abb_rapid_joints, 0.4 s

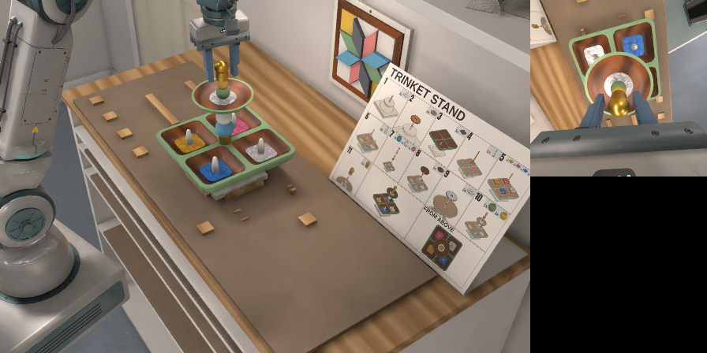R joints 13 18 12 92 -4 70 -65, 552 -29 287, 0 0 -100, -90 43 0, 42. Torso joints 564. Base. Camera -283 -844 995, 58 49 -65, 64 -77 0
MoveAbsJ [13.1,18.1,12.4,92.3,-4.3,70.2,-64.5], vmax, fine, tool0;
g_MoveTo 42.5;
Set_torso [564.2];
Set_base [0.0,0.0,0.0];

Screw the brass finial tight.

MoveAbsJ [20.2,18.6,21.6,92.5,-7.3,70.3,-118.9], vmax, fine, tool0;
Set_base [0.1,0.0,0.0];
